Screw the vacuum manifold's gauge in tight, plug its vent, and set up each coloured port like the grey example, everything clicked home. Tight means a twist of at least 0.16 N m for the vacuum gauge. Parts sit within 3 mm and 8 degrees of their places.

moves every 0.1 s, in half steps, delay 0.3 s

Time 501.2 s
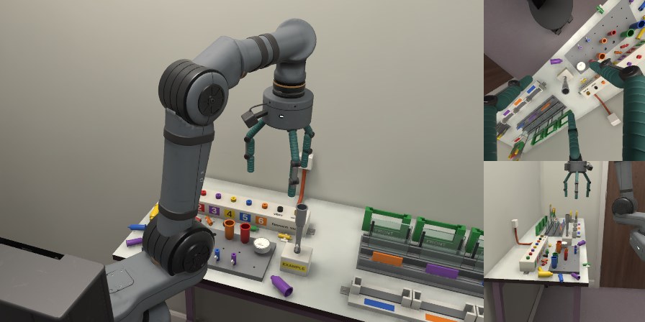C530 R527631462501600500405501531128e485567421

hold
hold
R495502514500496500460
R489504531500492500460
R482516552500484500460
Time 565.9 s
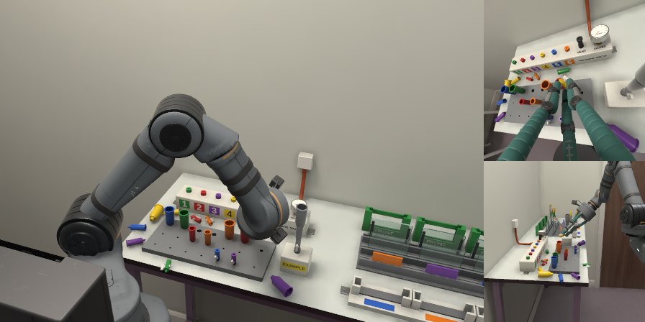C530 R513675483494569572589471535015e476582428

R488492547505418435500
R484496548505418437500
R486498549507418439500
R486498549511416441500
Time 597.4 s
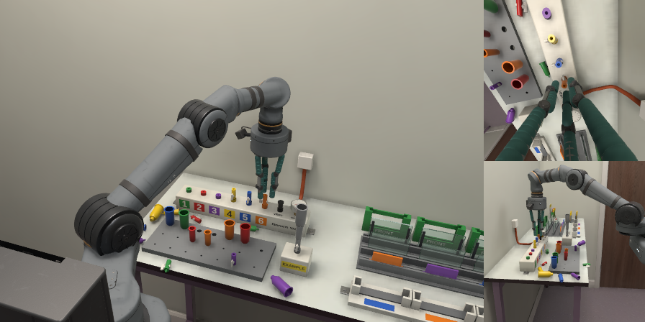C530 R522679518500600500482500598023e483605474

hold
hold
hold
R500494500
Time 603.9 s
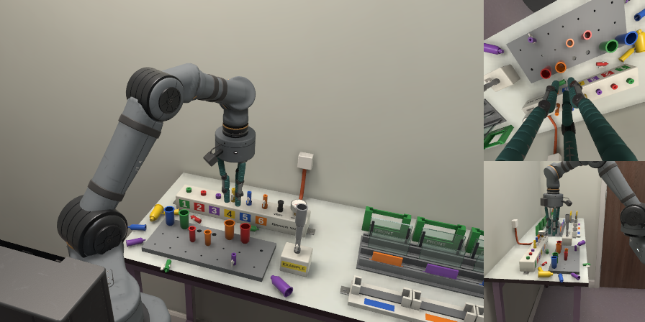C530 R495671496501600502400500504023e456578454

R397518420496542502500
R406536428496538500500
R421554440498532500500e451498462
R444570457498526502500e479510490
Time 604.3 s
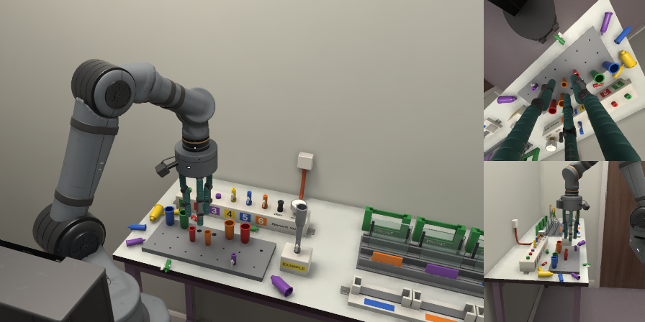C530 R473673479500600501406500534039e438571439

R461578471498520502500e505518508
R481566486498514500500
R494546495498510500500
R498524498
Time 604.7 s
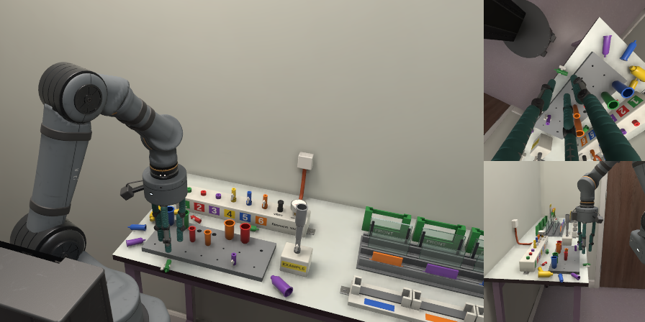C530 R459687469500600501415500552039e432572435

hold
hold
hold
R499500494
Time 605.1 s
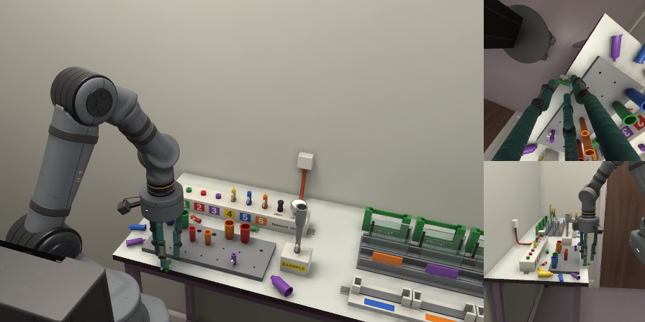C530 R458693468500600500417500556039e434575438

R497504486
R494510482
R494518482
R497524490
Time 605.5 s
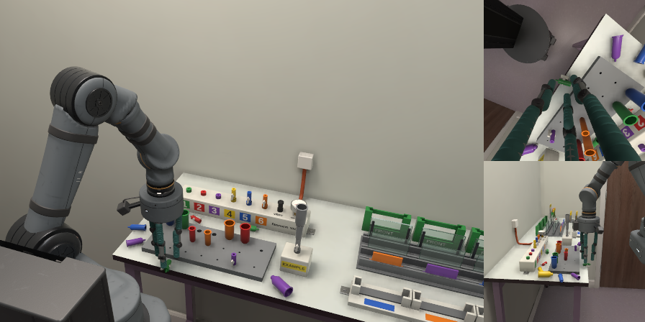C530 R458693467500600500417500556039e434574437

R500526496
R500522500
R500514500
R498506500
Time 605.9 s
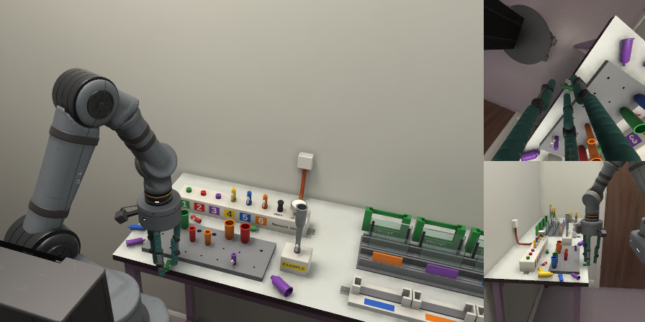C530 R457698465500600500417500556039e436576438

hold
R500500500
R500500500500500500475
hold
hold
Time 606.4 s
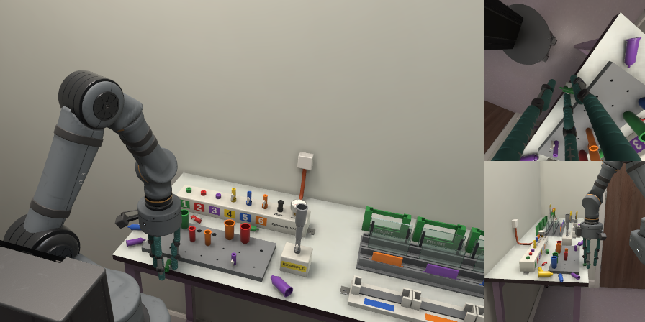C530 R457700465500600500417500556039e437577440

hold
hold
hold
hold
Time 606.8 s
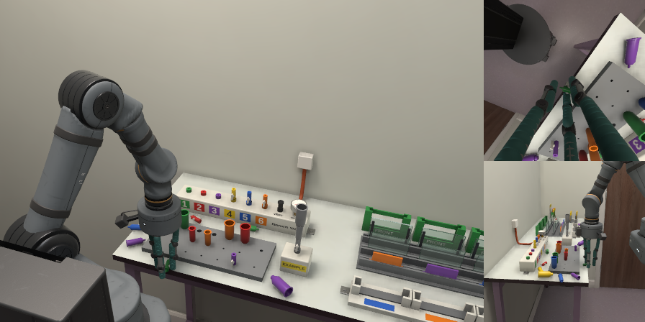C530 R457700465500600500417500556028e437577440

hold
R500498500
R500492500
R500482500
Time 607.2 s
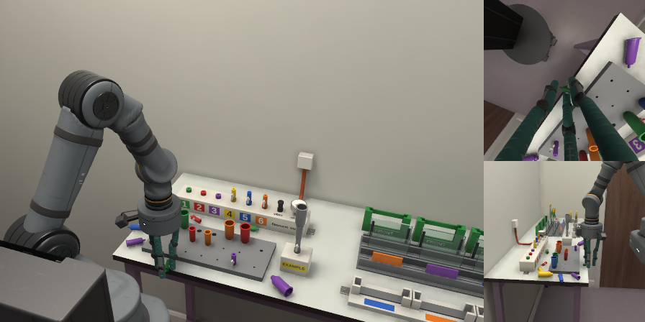C530 R457700465500600500417500556027e437577440

R502472502500494500500
R505464514500472500500
R509462529500446500500
R512474549500420500500
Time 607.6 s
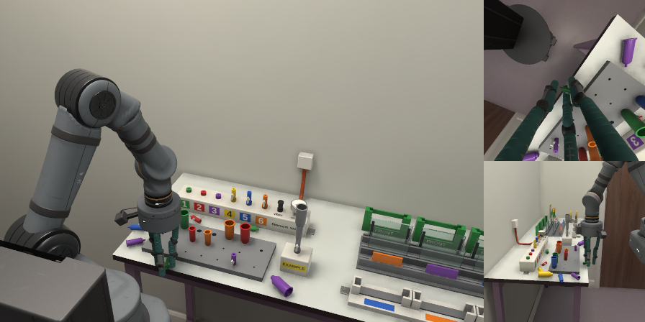C530 R457696465500600500416500554027e435575438

R515490563500402500500
R518504567500400502500
R517514561502410502500
R512524541502440500500
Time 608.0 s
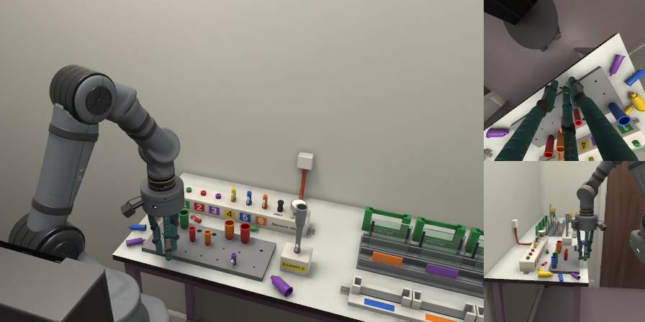C530 R460691474500600499400500502027e435575441

R506528520502470500500
R500522504502488500500
R500514500
hold
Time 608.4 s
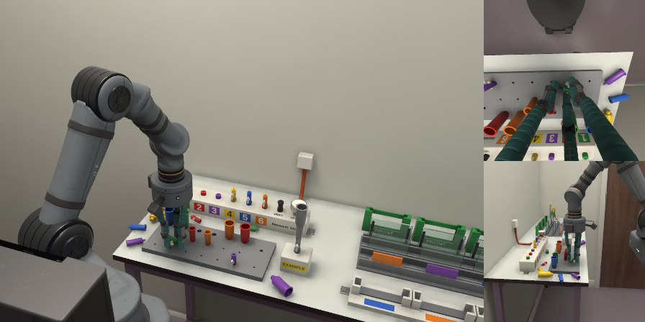C530 R462695483500600499410499457027e440578450

hold
R500504500500502500510
R500504500500502500509
hold
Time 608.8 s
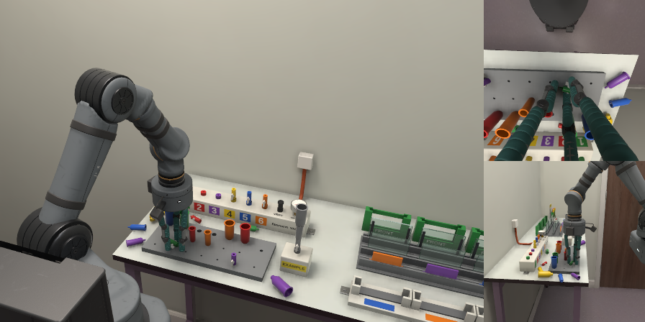C530 R462697484500600500411500455027e440579450

hold
R502502498500500500500
hold
hold
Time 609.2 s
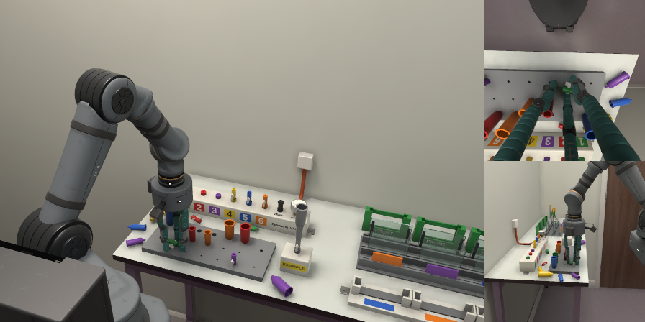C530 R462697484500600500410500456036e440579450

R500502500
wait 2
R500496500
R500488500500500500491
R500474500496500494500
R496466500489500487500
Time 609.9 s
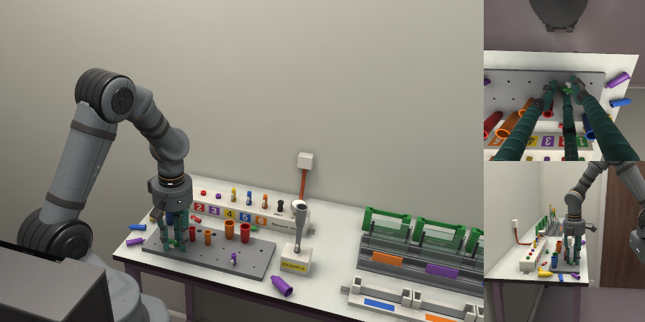C530 R462697484500600500410500456036e440579450

R488466505480500474500
R485470511473500462500e438516527
R479478518470500454500e432534548
R478484522470500452500e435544564
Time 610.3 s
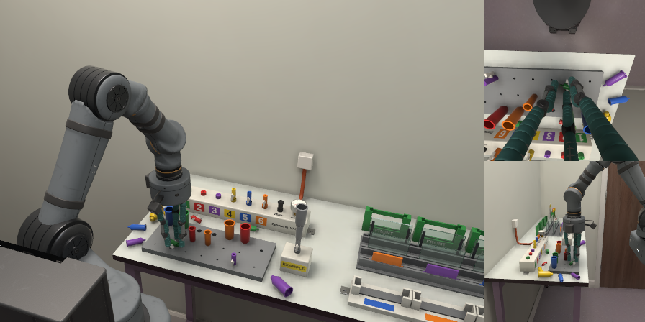C530 R462691484507600495410504456027e434577450

R476490524470500452500e436556574
R474496526470500458500
R476500520477498468500
R483500513486498479500
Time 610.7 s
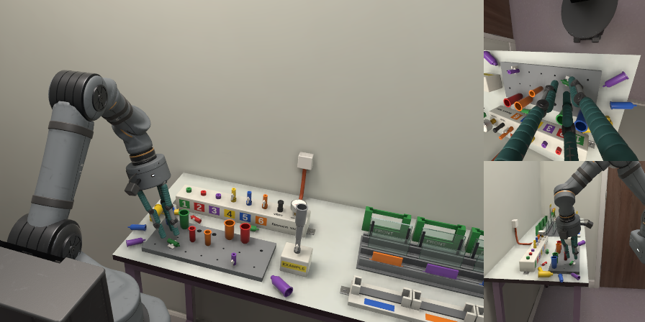C530 R457686488538589475415523453027e421586462

R492500505495500490500
hold
R500502500500500500500
hold
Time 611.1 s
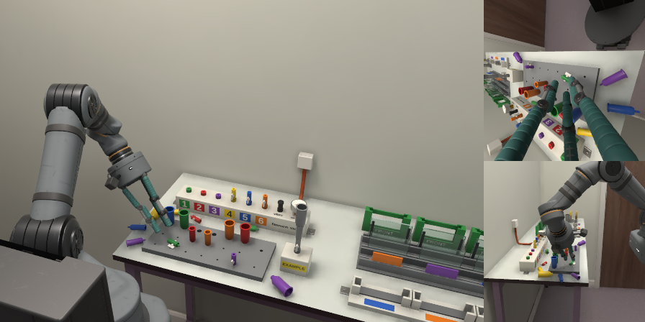C530 R452686491555575463421533449027e414595472

R502502500
R508504495
R515510491
R519518486
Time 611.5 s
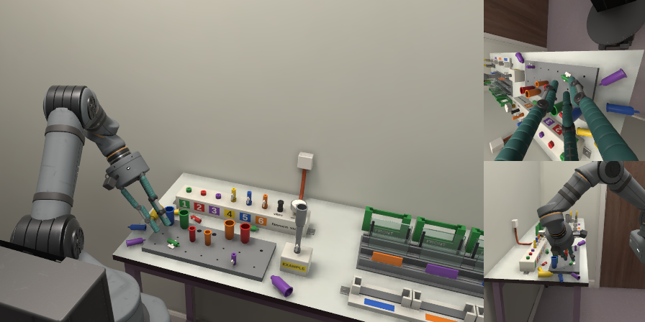C530 R452686491556575463421534449027e414595472

R519526486
R513532491500502500500
R506530498
R500522500
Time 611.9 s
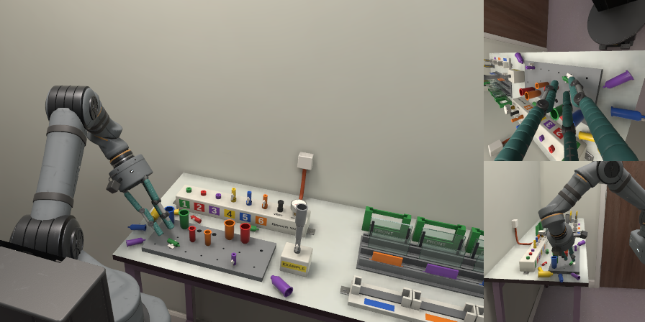C530 R456689489555575463421534449027e416596472

R498514500
hold
R500504500
R500504500500500500490
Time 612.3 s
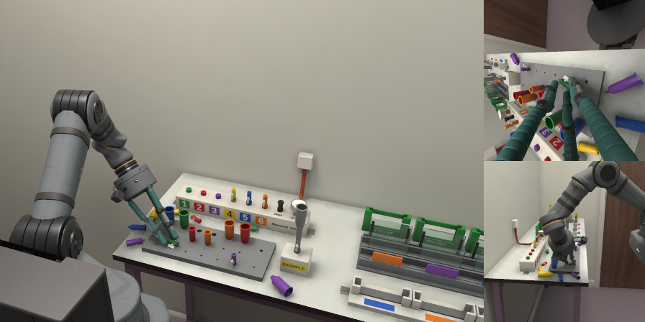C530 R457695489555574463421534449027e416598474

R500504500500500500490
R500504500500500500490
R502502500500500500480
hold
